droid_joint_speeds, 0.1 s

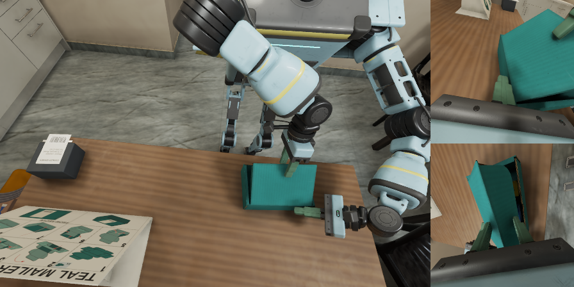R joints 148 2 -124 108 -89 55 12, 466 13 938, 36 0 -93, -93 -1 -36, 47. L joints 95 27 -82 59 137 -67 -91, 583 65 859, -18 -85 -50, -98 21 0, 0. Torso joints 411. Base. Camera 705 -225 1497, -48 2 -87, -3 100 4

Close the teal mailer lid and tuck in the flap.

[0.03, -0.16, -0.14, 0.25, -0.55, -0.02, 0.63, 0.60, 0.02, 0.01, 0.00, 0.02, 0.00, 0.00, 0.02, 1.00, -0.005, 0.000, 0.000, 0.00]
